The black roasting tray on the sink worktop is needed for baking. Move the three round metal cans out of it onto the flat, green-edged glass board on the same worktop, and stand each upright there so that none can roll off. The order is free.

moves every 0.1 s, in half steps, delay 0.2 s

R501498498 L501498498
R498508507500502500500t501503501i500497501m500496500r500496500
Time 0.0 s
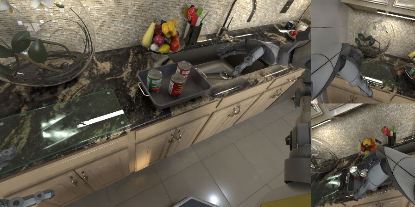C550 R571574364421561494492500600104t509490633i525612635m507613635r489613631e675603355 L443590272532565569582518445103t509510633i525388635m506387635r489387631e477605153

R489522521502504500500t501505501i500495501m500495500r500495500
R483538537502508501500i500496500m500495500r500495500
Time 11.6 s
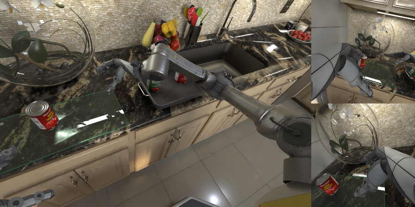C550 R464611371425559472459491591095t510495634i525607636m507606635r489607631e595617378 L443590272532565569582518445103t509510633i525388635m506387635r489387631e477605153

R596500543500518498500e586488505
R598500543500518500500
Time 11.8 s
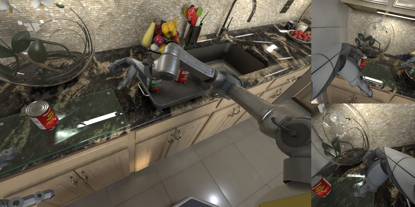C550 R474612376423559477465491593095t510495634i525607636m507606635r489607631e605616379 L443590272532565569582518445103t509510633i525388635m506387635r489387631e477605153

R598502543500516500500
R596502543500516498500
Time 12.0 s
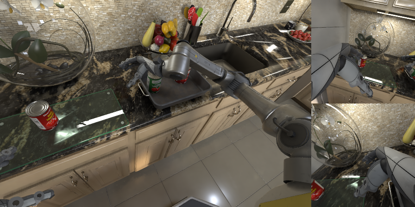C550 R485612381422559482472491596095t510495634i525607636m507606635r489607631e616614379 L443590272532565569582518445103t509510633i525388635m506387635r489387631e477605153

R595504542500516498500e587490486
R596506543500514500500e583498477
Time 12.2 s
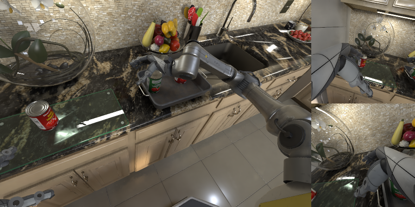C550 R495612386421559487478491597095t510495634i525607636m507606635r489607631e626612378 L443590272532565569582518445103t509510633i525388635m506387635r489387631e477605153

R594506544500514500500e582500473
R592508543500512498500e577502470
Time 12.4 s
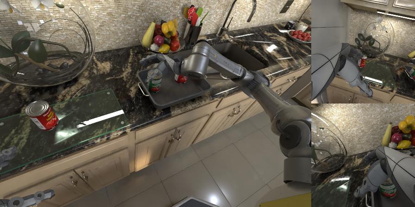C550 R505613391420560491483492598095t510495634i525607636m507606635r489607631e636612376 L443590272532565569582518445103t509510633i525388635m506387635r489387631e477605153

R582508537500510498500e569502470
R568506530500508500500
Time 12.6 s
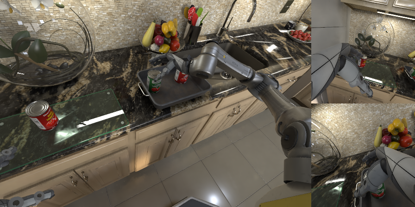C550 R515613396420560495488492599095t510495634i525607636m507606635r489607631e645612372 L443590272532565569582518445103t509510633i525388635m506387635r489387631e477605153

R546504519
R521502509
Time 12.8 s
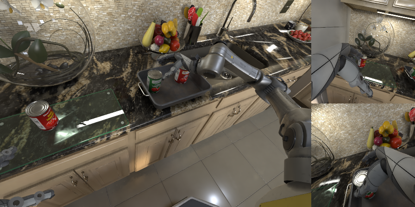C550 R524614400420560498491492599095t510495634i525607636m507606635r489607631e651612369 L443590272532565569582518445103t509510633i525388635m506387635r489387631e477605153

R504500501
hold
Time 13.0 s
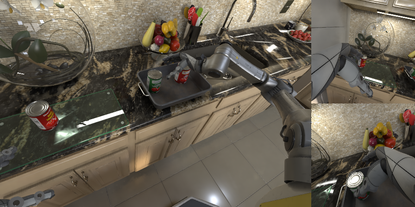C550 R528615402420560498492492599095t510495634i525607636m507606635r489607631e654612368 L443590272532565569582518445103t509510633i525388635m506387635r489387631e477605153

hold
hold
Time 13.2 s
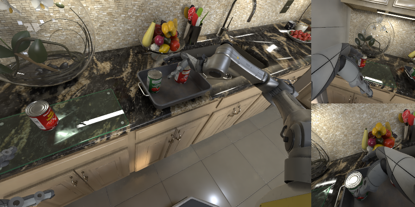C550 R528615402420560498492492599095t510495634i525607636m507606635r489607631e654612368 L443591272532565569582518445103t509510633i525388635m506387635r489387631e477605153

hold
R501496496
hold
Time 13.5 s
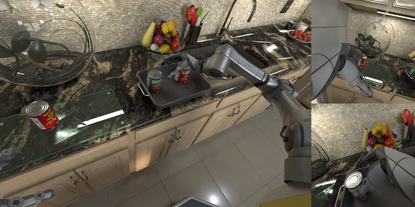C550 R528615402420560498492492599095t510495634i525607636m507606635r489607631e654612368 L443590272532565569582518445103t509510633i525388635m506387635r489387631e477605153

hold
hold
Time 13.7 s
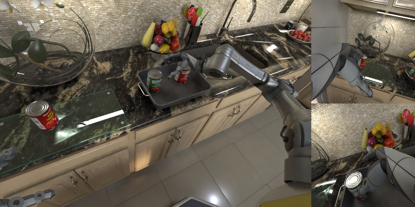C550 R528615402420560498492492599095t510495634i525607636m507606635r489607631e654612368 L443590272532565569582518445103t509510633i525388635m506387635r489387631e477605153

R487516497
R472534497
R462546497
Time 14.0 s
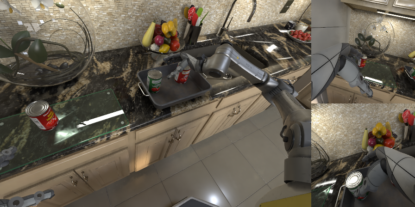C550 R527615402420560499492492599095t510495634i525607636m507606635r489607631e652613368 L443590272532565569582518445103t509510633i525388635m506387635r489387631e477605153

R458548496t500501500i500499500m500498500r500498500
R462544497t501504500i500495500m500495500r500495500
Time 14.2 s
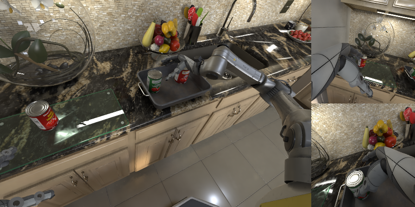C550 R523620402420560498492492599095t510495634i525607636m507606635r489607631e649616368 L443590272532565569582518445103t509510633i525388635m506387635r489387631e477605153

R470536495r500495500
R478528495t501504500i500496500m500495500r500495500
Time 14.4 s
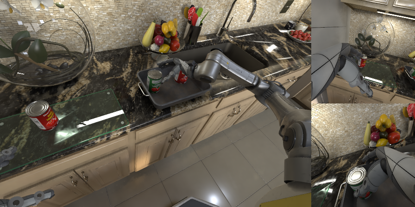C550 R518626402420560498492492599094t510496634i525606636m507605635r489606631e645619369 L443591272532565569582518445103t509510633i525388635m506387635r489387631e477604153

R484518496t501504500i500496500m500496500r500496500
R493508498t501504500i500496500
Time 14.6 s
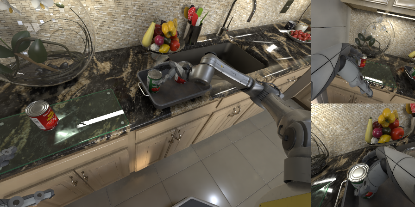C550 R515630402420560498492492599087t510499634i525602636m507602635r489602631e642622369 L443591272532565569582518445103t509510633i525388635m506387635r489387631e477604153

Rt500504500i500498500
R501498498t500515500i499492500m500495499
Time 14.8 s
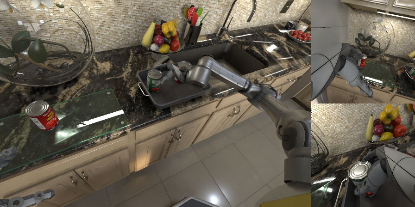C550 R514632402420560498492492599082t511502634i525600636m507599635r489600631e641623369 L443590272532565569582518445103t509510633i525388635m506387635r489387631e477604153

Rt500501500i500499500m500499500
Rm500499500r500498500
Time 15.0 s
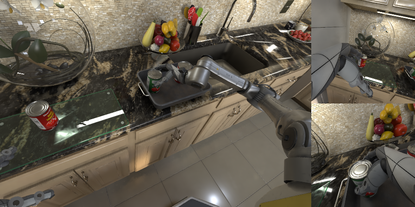C550 R513632402420560498492492599078t511504634i525598636m507598635r489599631e641623369 L443590272532565569582518445103t509510633i525388635m506387635r489387631e477604153

Rt500505500i500497500m500498501r500495500
Rt501523498i499487500m500492500r500492500
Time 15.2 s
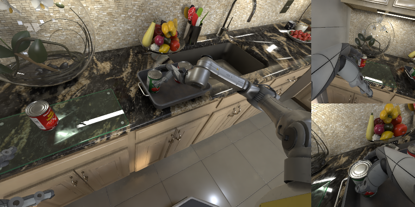C550 R513632402420560498492492599075t511506634i525597636m507597635r489598631e641623369 L443590272532565569582518445103t509510633i525388635m506387635r489387631e477605153

Rt503538494i499478499m500488499r500494500
Rt503542491i499477498m500487498
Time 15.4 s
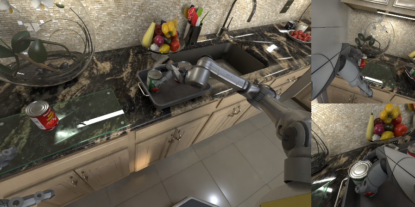C550 R513632402420560498492492599070t512508634i525595636m507595636r489594631e641623369 L443591272532565569582518445103t509510633i525388635m506387635r489387631e477605153

Rt503542491i498475497m500485498r500494500
R501496498502500501500t503542491
Rt503542491i498474497r500494500
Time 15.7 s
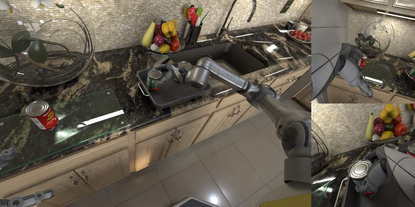C550 R513632402420560498492492599068t512510634i525594636m507595635r489592631e641623369 L443591272532565569582518445103t509510633i525388635m506387635r489387631e477605153

Rt503542490r500494500
Rt503543490i499475497
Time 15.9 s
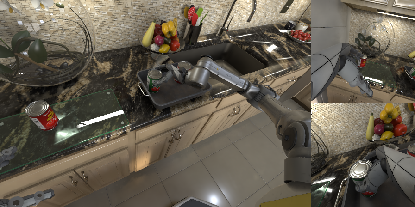C550 R513632402420560499492492599068t512510634i525594636m507594635r489591631e641623368 L443590272532565569582518445103t509510633i525388635m506387635r489387631e477604153

R501492498t503543490
R501474498t503542490
R501450498t503541490i498476497
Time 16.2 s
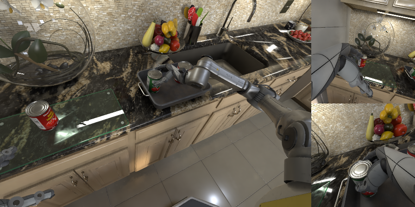C550 R513632402420560499492492599068t512510634i525594636m507594635r488591631e641623368 L443590272532565569582518445103t509510633i525388635m506387635r489387631e477605153

R501422496t502539492i498477498m499486498
R498406492500498500500t502538493i498479498m499487498r500495499
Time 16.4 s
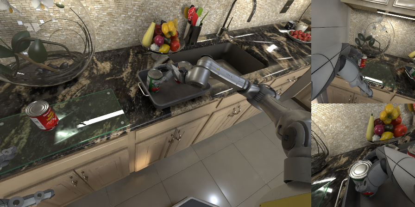C550 R513629402420560499492492599068t512510634i525593636m507594636r488591632e641620370 L443591272532565569582518445103t509510633i525388635m506387635r489387631e477605153

R477408481500492500500t502536493i499480498m500488498e463454532
R448424468500488500500t502534494i499481498m500489498
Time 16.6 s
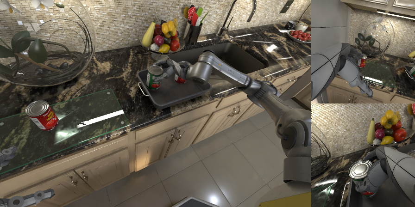C550 R513620402420559499492491599068t512510634i525593636m506594636r488591632e640615373 L443591272532565569582518445103t509510633i525388635m506387635r489387631e477605153

R424458455500486500500t501533494r501496500
R414488448500486500500t501533495i499482499
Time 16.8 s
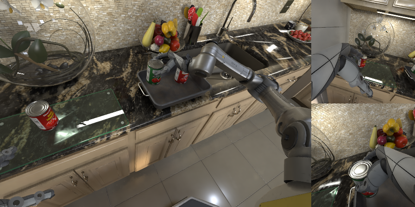C550 R509611399420560496489492599068t512510634i525593635m506594635r488591631e634611376 L443590272532565569582518445103t509510633i525388635m506387635r489387631e477605153

R412504446500484502500t501532495i499483499m500490499
R412506446500482502500t501533495i499482499e412524504
